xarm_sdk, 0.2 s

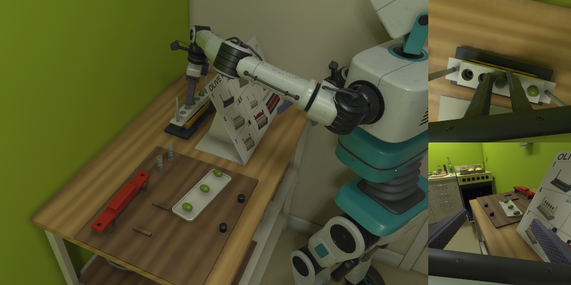R 275 145 156, -17 97 -16, 97 13 -21, 128. L 626 342 90, 12 13 -98, 77 -64 1, 28. Base. Camera -406 949 885, 63 -44 -64, -56 -83 2
right.set_servo_cartesian([274.7, 145.2, 156.2, -127.4, -74.7, 46.0])
right.set_gripper_position(850)
left.set_servo_cartesian([626.3, 341.7, 90.4, 179.6, -10.0, 50.1])
left.set_gripper_position(187)
base.move(0.0, 0.0, 0.0)

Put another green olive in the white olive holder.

right.set_servo_cartesian([274.7, 145.0, 156.4, -127.4, -74.7, 46.1])
left.set_servo_cartesian([626.5, 341.5, 90.7, 179.6, -10.1, 50.0])
left.set_gripper_position(160)
base.move(0.1, 0.0, 0.0)
